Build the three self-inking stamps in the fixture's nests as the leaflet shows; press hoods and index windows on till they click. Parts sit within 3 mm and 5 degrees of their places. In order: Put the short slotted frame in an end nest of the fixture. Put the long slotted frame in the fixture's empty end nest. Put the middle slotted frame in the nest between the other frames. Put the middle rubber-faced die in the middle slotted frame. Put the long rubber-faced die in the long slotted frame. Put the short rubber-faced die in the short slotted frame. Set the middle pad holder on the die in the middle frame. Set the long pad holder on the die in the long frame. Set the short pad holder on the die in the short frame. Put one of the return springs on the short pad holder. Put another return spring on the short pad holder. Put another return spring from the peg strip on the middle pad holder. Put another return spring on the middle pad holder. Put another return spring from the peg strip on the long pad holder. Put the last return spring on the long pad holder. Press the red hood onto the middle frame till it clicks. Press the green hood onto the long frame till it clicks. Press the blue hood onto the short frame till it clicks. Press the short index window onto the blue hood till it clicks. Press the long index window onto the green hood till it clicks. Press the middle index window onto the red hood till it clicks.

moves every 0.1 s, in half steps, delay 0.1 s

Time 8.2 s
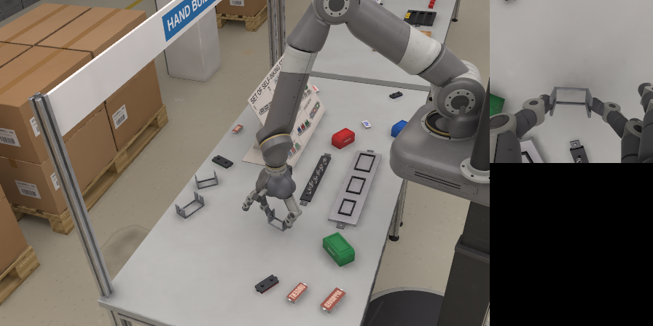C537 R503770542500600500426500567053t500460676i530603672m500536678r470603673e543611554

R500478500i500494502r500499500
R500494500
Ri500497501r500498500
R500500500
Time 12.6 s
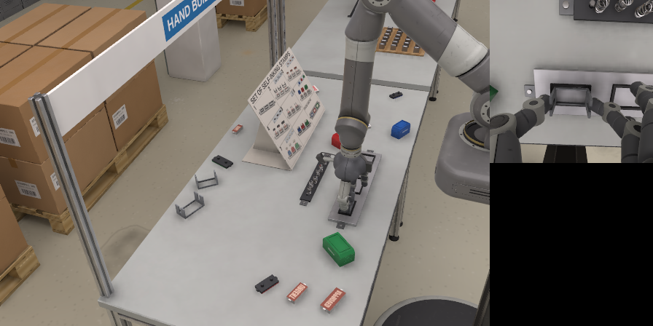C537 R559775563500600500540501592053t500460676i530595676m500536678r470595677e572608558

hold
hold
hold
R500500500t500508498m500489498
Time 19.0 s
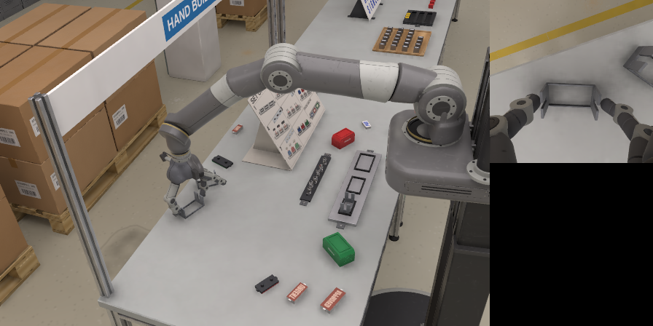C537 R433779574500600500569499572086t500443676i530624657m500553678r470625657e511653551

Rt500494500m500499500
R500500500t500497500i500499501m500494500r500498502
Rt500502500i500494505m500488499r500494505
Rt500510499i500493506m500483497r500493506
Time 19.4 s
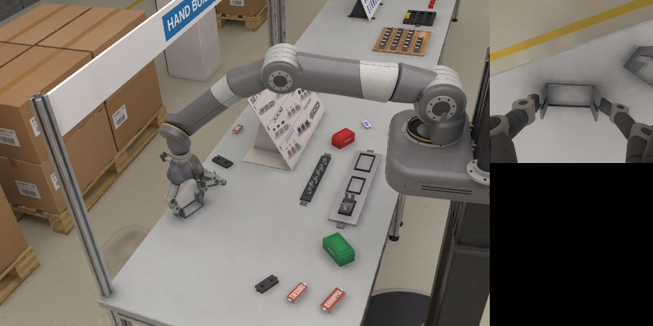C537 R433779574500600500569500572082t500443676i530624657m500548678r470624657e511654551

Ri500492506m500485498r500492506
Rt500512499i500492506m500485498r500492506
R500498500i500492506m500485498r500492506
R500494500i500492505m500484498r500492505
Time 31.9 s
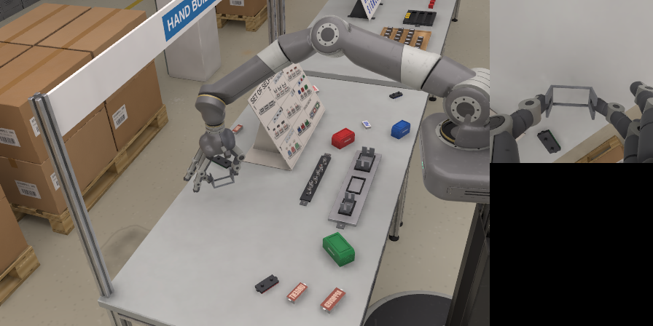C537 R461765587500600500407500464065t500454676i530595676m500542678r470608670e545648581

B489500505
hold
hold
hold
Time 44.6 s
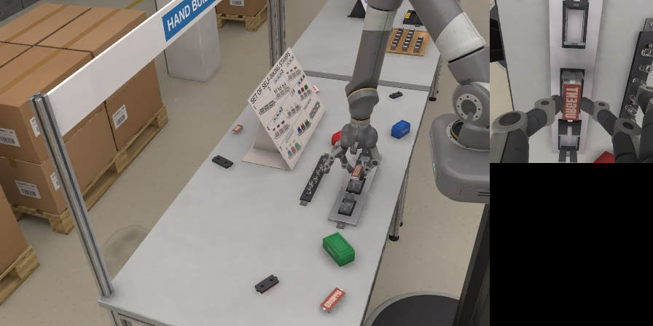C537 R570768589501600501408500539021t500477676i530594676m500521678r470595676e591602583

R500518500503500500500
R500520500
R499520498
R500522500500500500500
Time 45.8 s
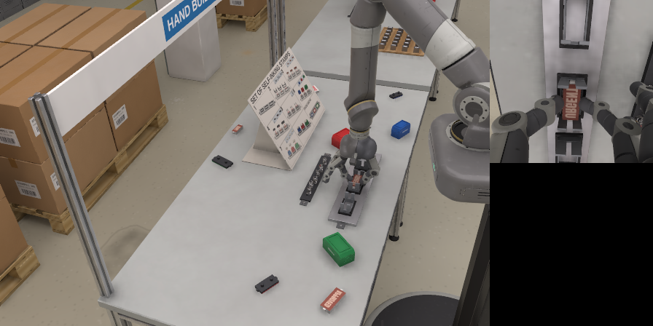C537 R570777589501600501408500539021t500477676i530594676m500521678r470595676e576610579

Rt500501500m500499500
Rt500498500m500501500
Rt500497500m500503500
Rt500496500m500503500
Rt500494500i500509496m500506500r500508496
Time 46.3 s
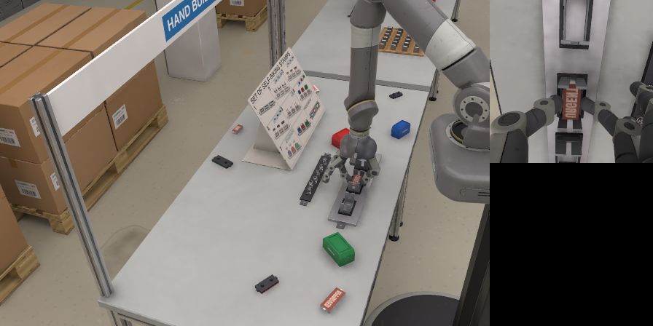C537 R570777589501600501408500539025t500475676i530594676m500523678r470595676e576610579

Ri500519490r500517491
Rt500497500i500518490r500523486
Ri500516490r500519487
Ri500513491
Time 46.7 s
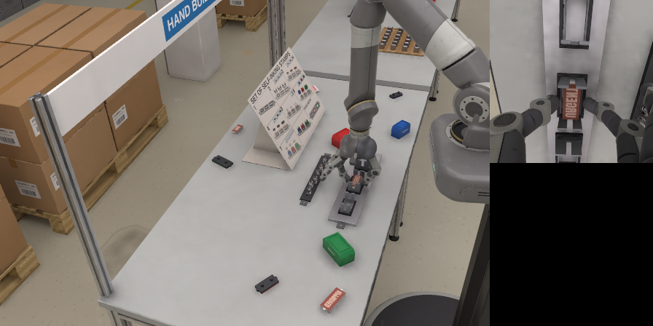C537 R570777589501600501408500539036t500470676i530609668m500528679r470610669e576610579

R500492500t500495500i500511492m500504500r500508493
R500476500i500507494
R493456485500502500500
R482436463500506500500r500502498
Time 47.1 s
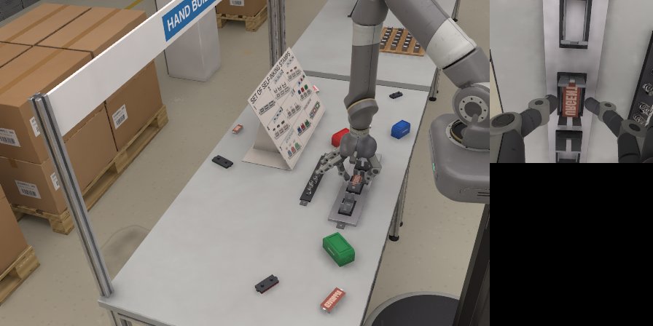C537 R569775589501600502408500539042t500467676i530623658m500531679r470623659e579607580

R464436434498508501500i500504496
R449456404497508500500
R440480389499508498500i500505496
R437494386499510498500i500505496
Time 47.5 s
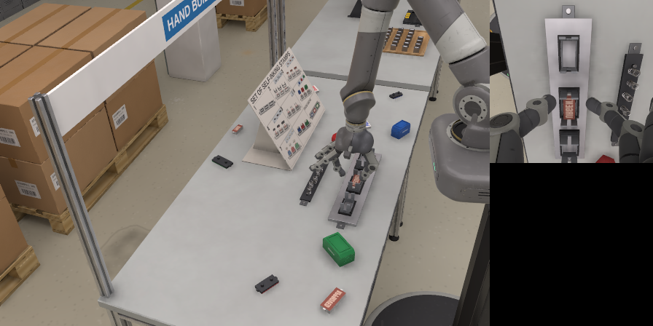C537 R563762575500600501410499544045t500465676i530621660m500533679r470624657e585597571

R439498385498510501500i500503497
R443500384498508501500
R449500381498508501500
R455500376500510500500i500503497e467506426
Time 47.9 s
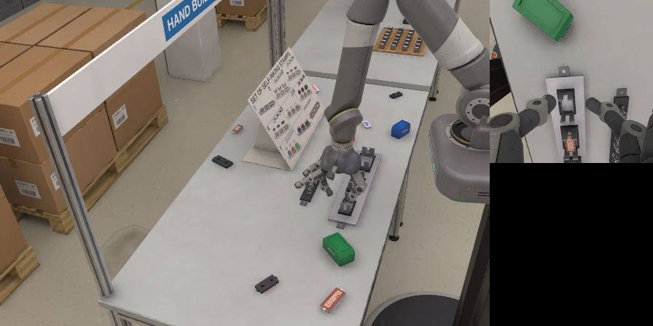C537 R549761549500600501414500550045t500465676i530623659m500533679r470625657e574597553

R461500374500510500500e473508426
R469500375498508501500e476508421
R475500373498508501500
R482500372498508501500
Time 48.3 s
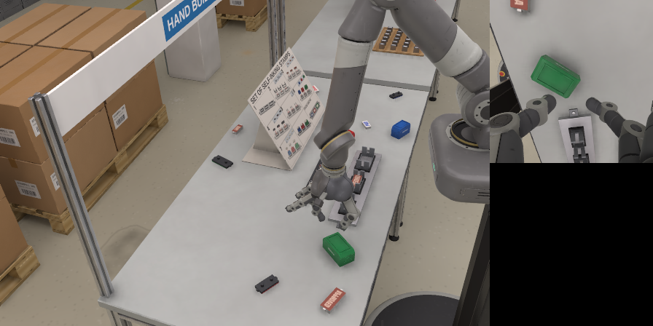C537 R541761522501600501418500557045t500465676i530622659m500533679r470625657e567598535

R487502371498508501500
R488506372498508501500
R489514380498508501500
R491528388498508501500
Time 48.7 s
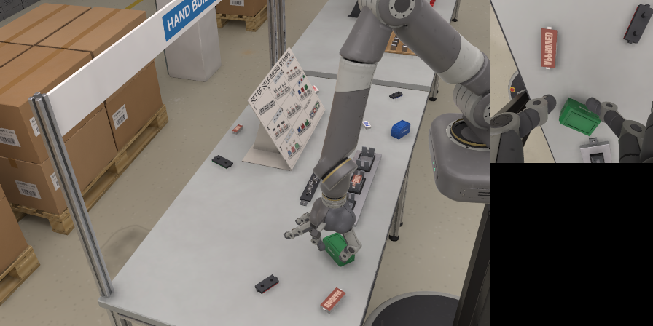C537 R537762493500600501422500562045t500465676i530622659m500533679r470625657e565601516

R492534418498506501500
R496534457498504501500
R499524486
hold
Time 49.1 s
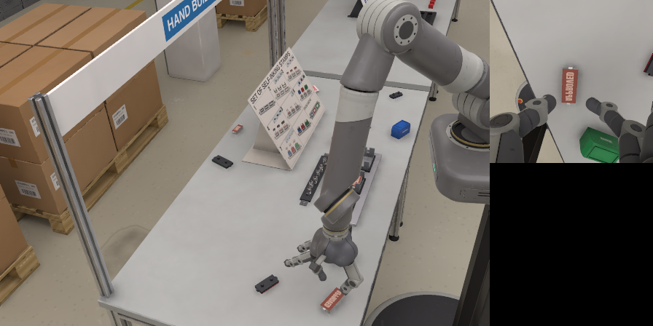C537 R536769475500600501425499566045t500465676i530622659m500533679r470625657e562609502

R498502501
hold
hold
R500528500
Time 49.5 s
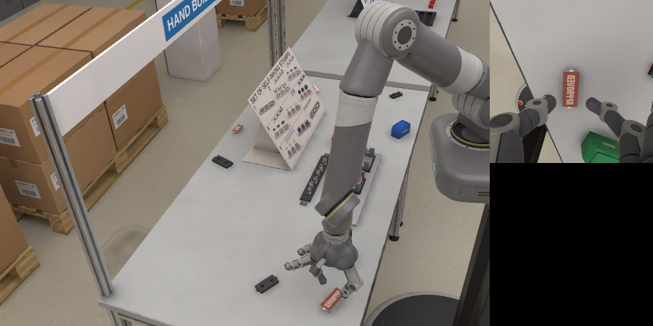C537 R536771474500600500425500566045t500465676i530622659m500533679r470625657e561610501

R500554500
R500550497
R500530500
R501520502
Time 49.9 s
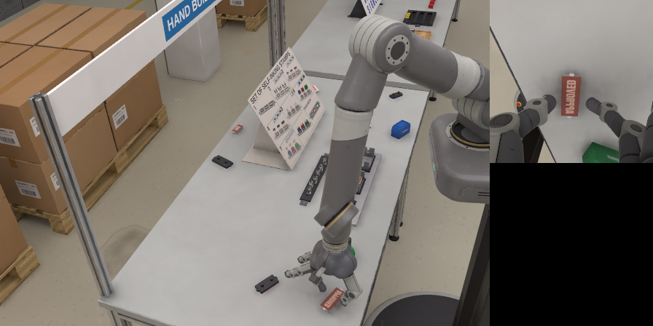C537 R536779474500600500425500566045t500465676i530622659m500533679r470625657e558616497

R501516502t500505500i500502498m500495500
R500510500t500513500m500487500
R500506500
Rt500504499m500495498r500499501
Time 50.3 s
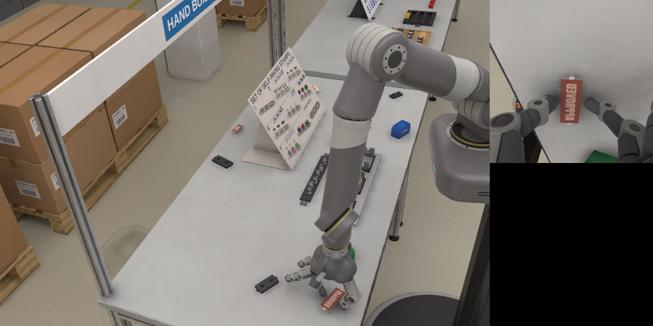C537 R536783474500600500425500566037t500468676i530622660m500529679r470625657e557619495

Rt500507497i500500499m500490496r500495504
Rt500509496i500496503m500484494r500493506
Rt500510497i500493506m500485495r500492506
Ri500493505r500492506
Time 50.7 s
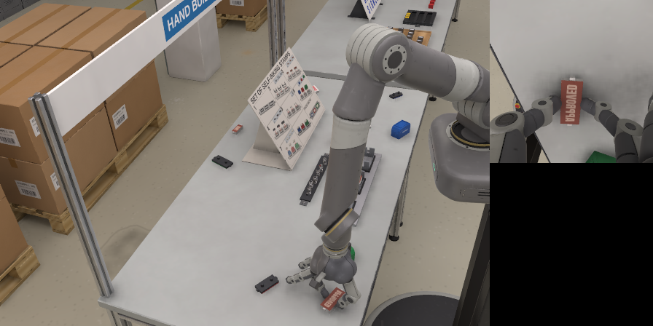C537 R536783474500600500425500566027t500473675i530618663m500523677r470621660e556619495

Ri500495503r500492506
Ri500496503r500492505
R500498503i500494504r500492505
R500494503i500493504r500492505e499498508
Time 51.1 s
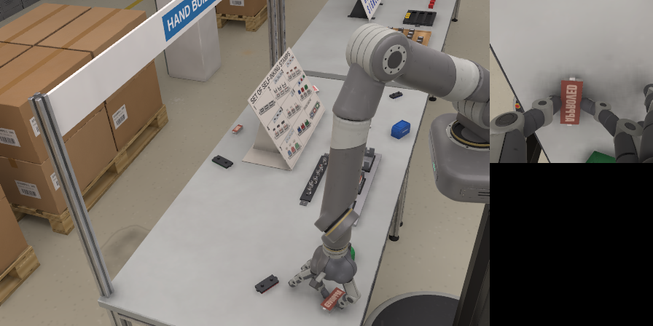C537 R536783474500600500425500566026t500473675i530610669m500523677r470612667e556619495

R500482500i500497502r500492505
R501464504i500498501r500492504
R505440525500498500500i500497501r500492504
R509424552500496500500i500498501r500493504
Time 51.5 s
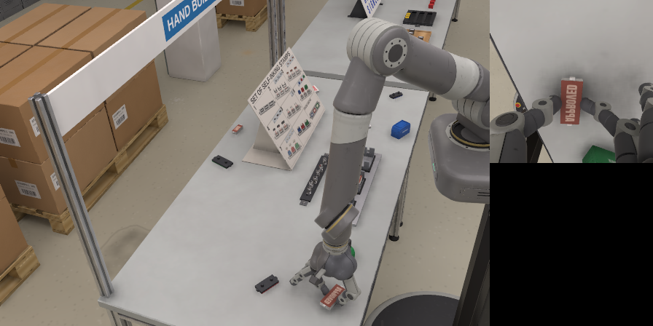C537 R536779475500600500425500566026t500473675i530605672m500523677r470602672e558616498

R514434587499492498500i500497501r500495503
R516454614500492497500i500496502
R519476627500492497500
R522488630500492500500i500496502
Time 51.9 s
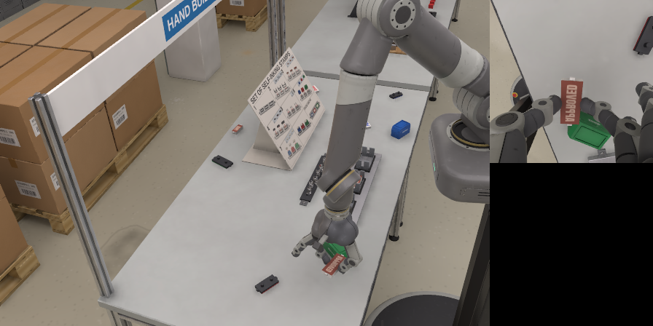C537 R539765492500600500422500563026t500474675i530601674m500523677r470595676e564603514

R523496631502494499500
R522498630502494499500
R525500630502492499500e515494597
R529500629502492499500i500498500e522496599
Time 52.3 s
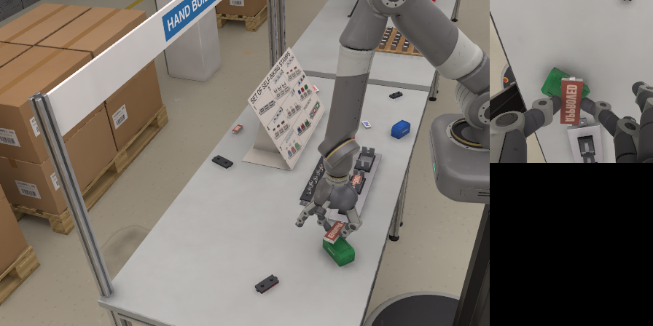C537 R543763521500600500419500558026t500474675i530597676m500523677r470595676e567599533

R533500628500494500500e527496592
R538500624500494500500e535498590
R541500622502492499500e543498589
R545498621502492499500e545500580
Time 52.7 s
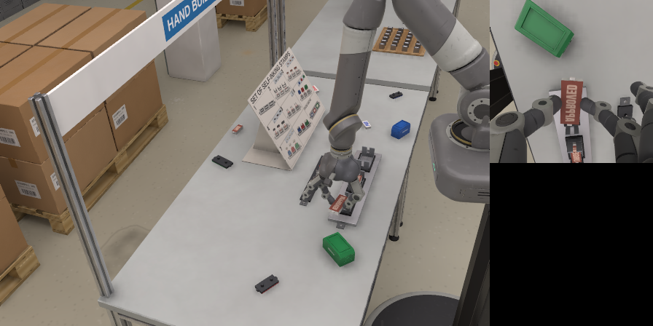C537 R550763550500600500415500553026t500474675i530595676m500523677r470595676e573598555

R551498619502494499500e547498570
R554500619502494499500e551500565
R558500618500494500500e555502561
R558498618500492500500e558504558
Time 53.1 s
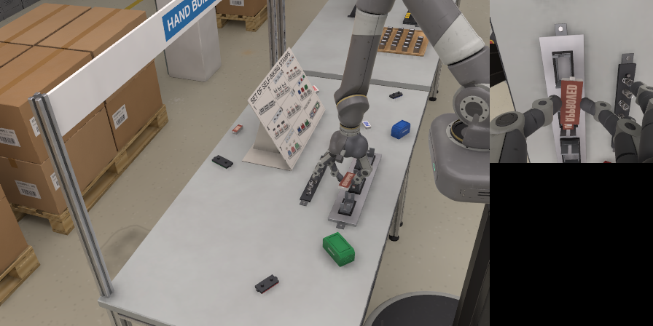C537 R561763576500600500412500548026t500474675i530595676m500523677r470595676e584598572

R559498615502492499500e560506557
R559500612502492499500e566510557
R557504606500492500500e567514556
R553508599500494500500
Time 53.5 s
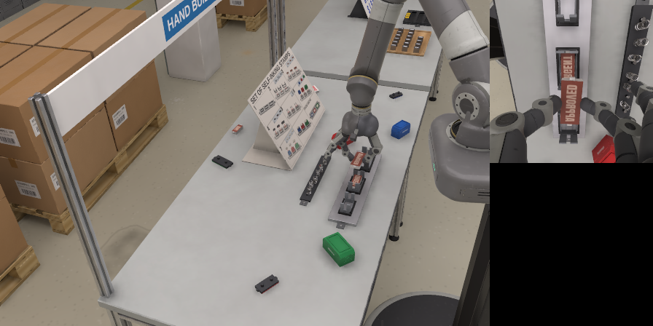C537 R574763602500600500410500543026t500474675i530595676m500523677r470595676e599600586

R537514570503496500500
R521520537
R507514515502498499500
hold
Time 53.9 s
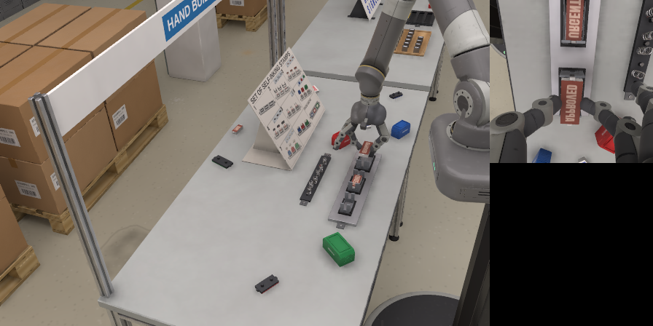C537 R582766618500600500408500540026t500474675i530595676m500523677r470595676e608604595

hold
hold
hold
hold
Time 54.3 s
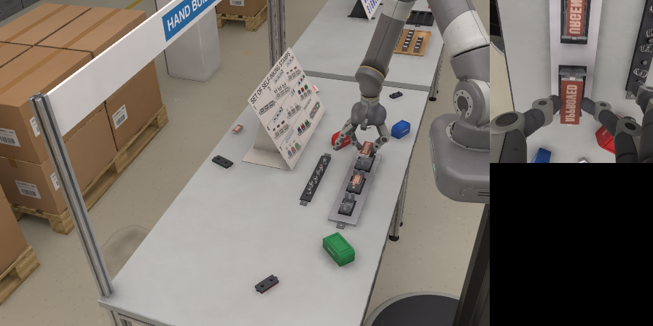C537 R582767618500600500408500539026t500474675i530595676m500523677r470595676e608605596

R498508501
R498516501
R498518501
R500518500
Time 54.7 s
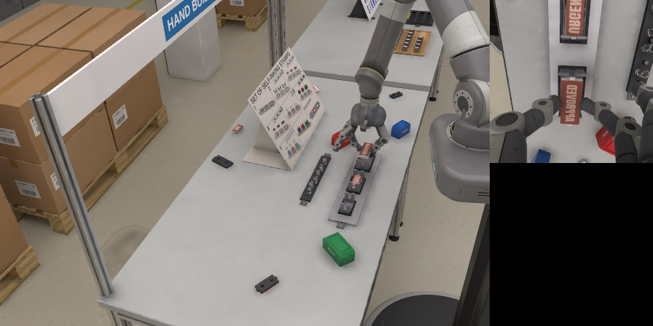C537 R582768619501600500408500540026t500474675i530595676m500523677r470595676e606606597

R502520499
R500522500
R498524501
R500522500
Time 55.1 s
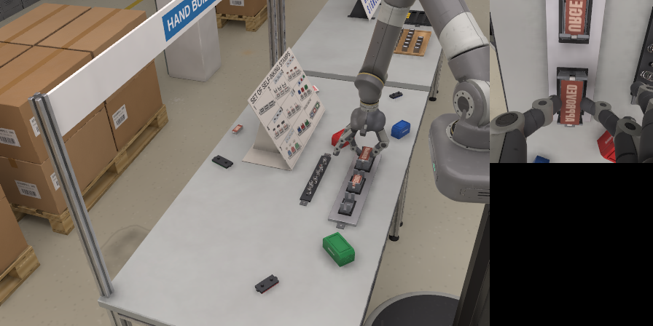C537 R582773619500600500408500540026t500474675i530595676m500523677r470595676e604609599

R502520499
R500516500
hold
hold
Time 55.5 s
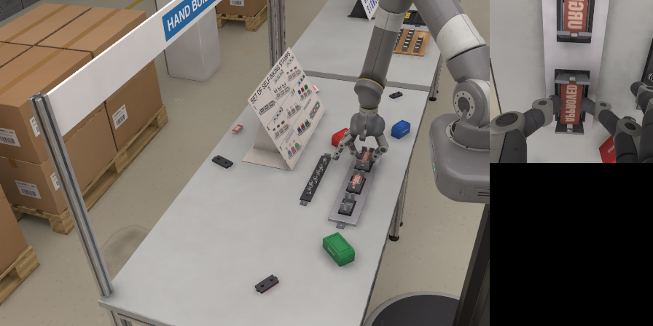C537 R582778619500600500408500539026t500474675i530595676m500523677r470595676e601613601

hold
R500500500499500498500t500507498i500499501m500490497
Rt500502499i500499500m500497499
Rt500499500i500500499m500501500
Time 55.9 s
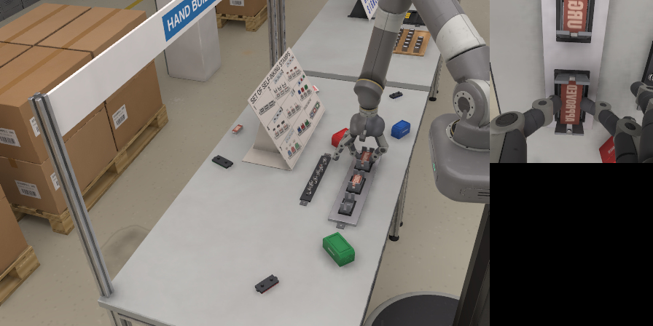C537 R582778619501600500408501539026t500473675i530595676m500523677r470595676e601613601

Rt500498500i500501500m500502500
Rt500497500i500501500m500503500
Rt500495500m500504500
Rt500495500i500514493m500505500r500514492
Ri500520489r500517491
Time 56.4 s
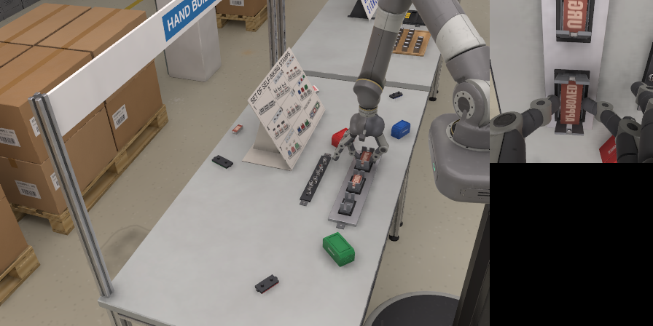C537 R582778619501600500408501539033t500470676i530596676m500526678r470595676e601613601

Ri500520488m500503500r500520488
Ri500515489r500516489
R499498498t500502500i500512490m500498500r500514489
R499484498i500507494m500496499r500508493
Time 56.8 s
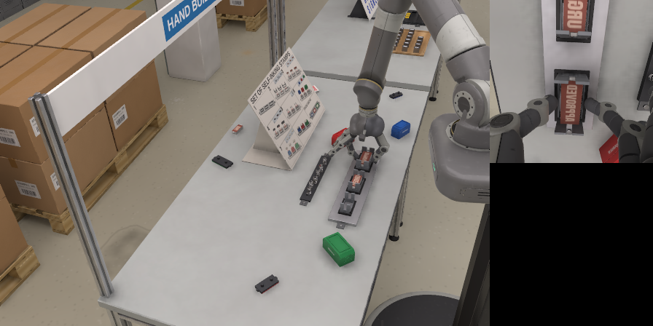C537 R582778619501600500408501539041t500467676i530616664m500531678r470615665e601613601

R496468495500498500500i500505496m500498500r500506495
R475454482500492500500t500503499i500501499m500496499r500501499
R445450465500486500500t500499500i500501499m500501500r500502499
R414464449500482500500t500503499i500498502m500495499r500498501
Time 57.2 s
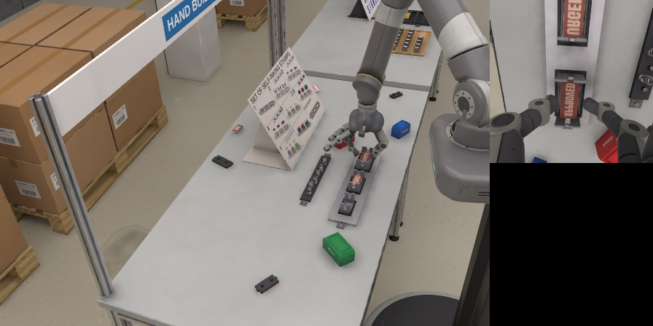C537 R580771617501600500407501537036t500469675i530625657m500528677r470624657e603608597

R398486442500480500500t500500501i500501499m500502501r500501499
R386498449500480500500
R380500464500482500500m500503501
R377500474498484501500i500503497
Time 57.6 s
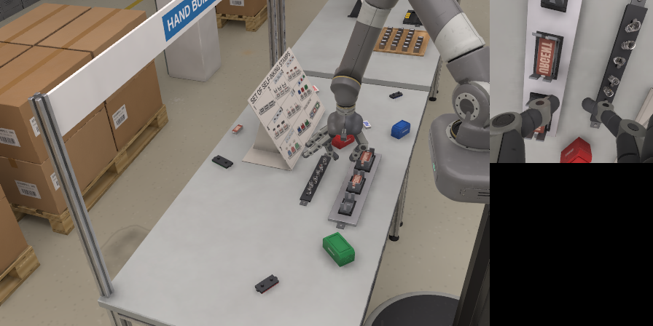C537 R558766606501600501403500523035t500470676i530623659m500527678r470624657e591606588

R375500481498486501500
R375500487500490503500e451536497
R375500489501496502500e451540497
R376500494e447546492
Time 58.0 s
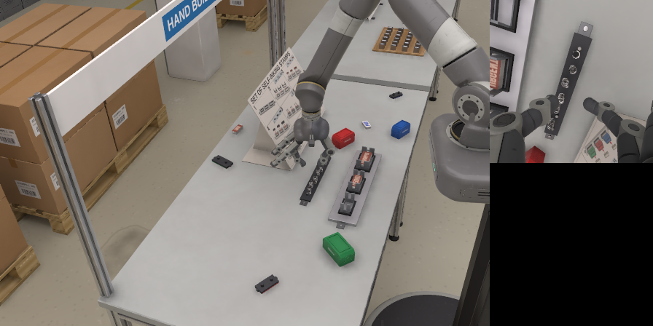C537 R531767601500600500401500513036t500469676i530622659m500528678r470625656e579613586

R374500495
R372500496
R372500496
R375500497
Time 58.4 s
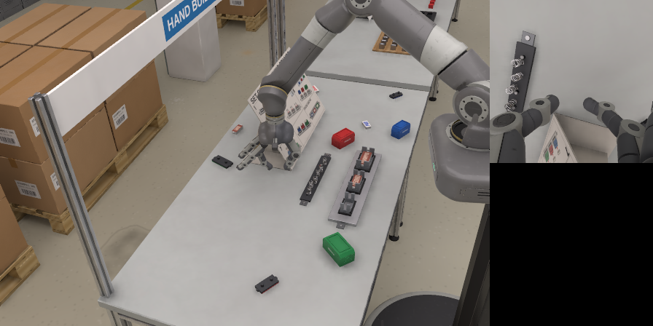C537 R502767599501600500401501513036t500469676i530622659m500528678r470625656e567624584

R377500498
R387504498
R399510497
R429516499
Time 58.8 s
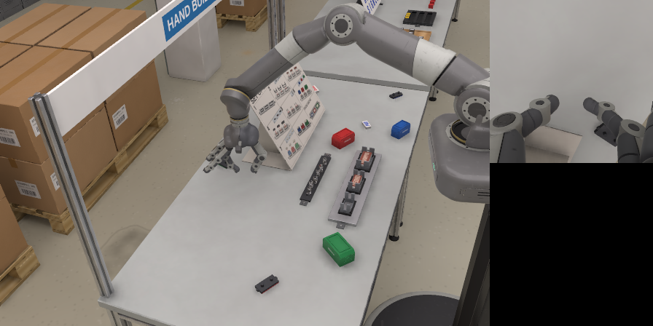C537 R476767598501600500401501513036t500469676i530622659m500528678r470625656e553641578

R459518500
R483512501
R497504503500500503500
hold
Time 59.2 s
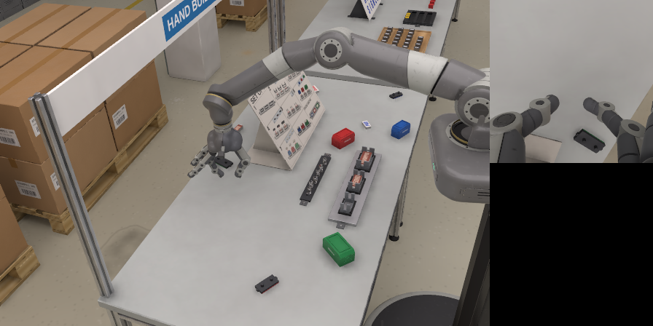C537 R465770598501600500401501513036t500469676i530622659m500528678r470625656e548653575

hold
hold
B505500493
R500500500 B516500479
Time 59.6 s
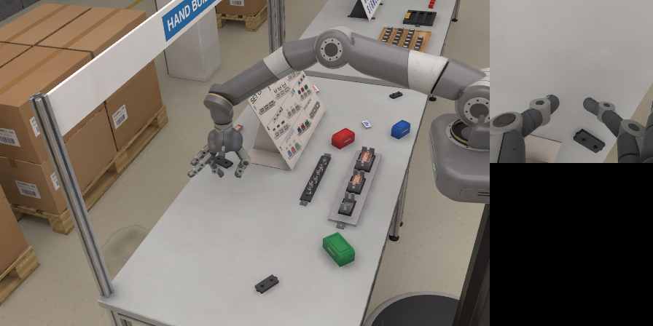C537 R465770598500600500401500513036t500469676i530622659m500528678r470625656e548653575

R498502504 B528499463
B538498449
R499502506 B545498440
R503500503 B550497434
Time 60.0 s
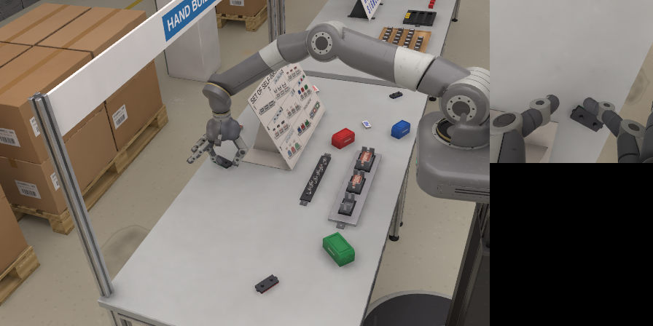C537 R463770619500600501403500523036t500469676i530622659m500528678r470625656e543653588

B551497431
R501502504 B550497433
B546497439
B540498448
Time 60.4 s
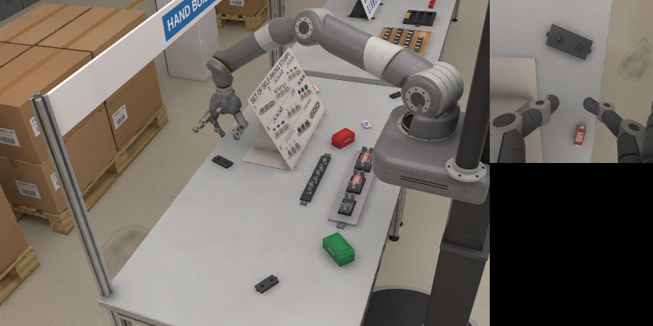C537 R464771661500600500409500542036t500469676i530622659m500528678r470625656e536653614

R500498497 B530498461
B518499475
R500496497 B507499491
R498496494
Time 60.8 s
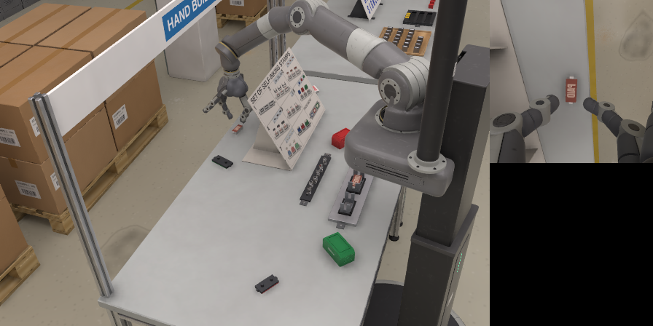C537 R470771687500600500416500554036t500469676i530622659m500528678r470625656e535653630

R498498494
hold
hold
hold
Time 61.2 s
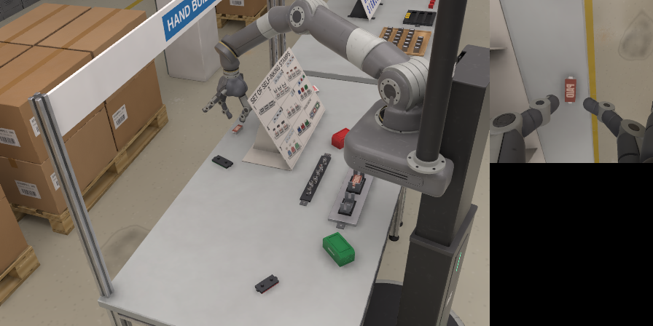C537 R469771686500600500416500554036t500469676i530622659m500528678r470625656e535653630

hold
hold
R500504500 B500500500
R500528500500498500500
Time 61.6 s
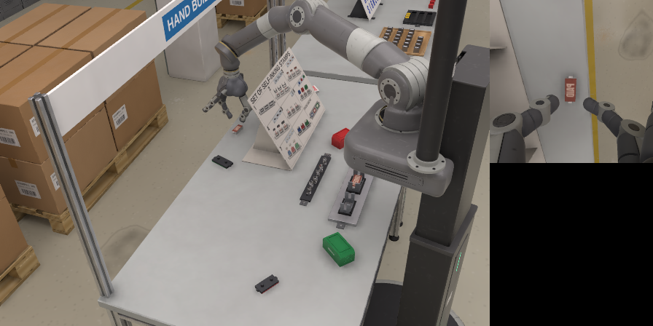C537 R469770686500600500416500554036t500469676i530622659m500528678r470625656e535653630

R502552499500496500500
R502552499
R500532500
R500518500
